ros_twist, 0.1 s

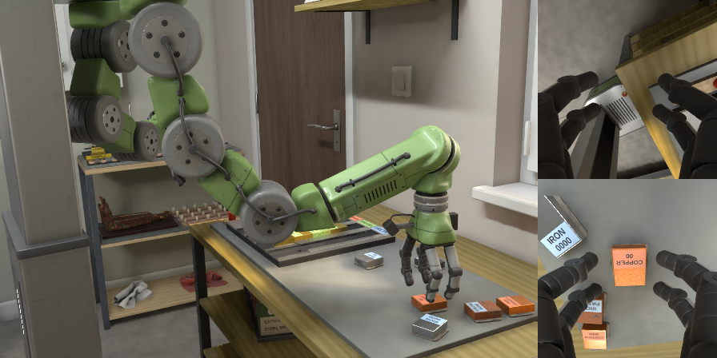R 489 -365 59, 0 1 -100, 25 97 1, 57, tips 19 -36 147, 18 37 147, -18 36 147, -18 -37 147. L 358 443 133, 0 0 -100, 84 -54 0, 58, tips 18 38 147, 18 -37 147, -18 -37 147, -18 36 147. Base. Camera -228 -1062 498, 47 85 -23, 87 -49 -4

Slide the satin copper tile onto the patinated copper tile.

right_twist: {linear: {x: 0.019, y: 0.000, z: -0.044}, angular: {x: 0.00, y: 0.00, z: 0.00}}
right_gripper: {position: 0.047}
right_thumb: {thumb_x: 0.000, thumb_y: 0.000, thumb_z: 0.000}
right_index: {index_x: 0.000, index_y: 0.000, index_z: 0.000}
right_middle: {middle_x: 0.000, middle_y: 0.000, middle_z: 0.000}
right_ring: {ring_x: 0.000, ring_y: 0.000, ring_z: 0.000}
left_twist: {linear: {x: 0.000, y: 0.000, z: 0.000}, angular: {x: 0.00, y: 0.00, z: 0.00}}
left_gripper: {position: 0.058}
left_thumb: {thumb_x: 0.000, thumb_y: 0.000, thumb_z: 0.000}
left_index: {index_x: 0.000, index_y: 0.000, index_z: 0.000}
left_middle: {middle_x: 0.000, middle_y: 0.000, middle_z: 0.000}
left_ring: {ring_x: 0.000, ring_y: 0.000, ring_z: 0.000}
cmd_vel: {linear: {x: 0.000, y: 0.000}, angular: {z: 0.00}}
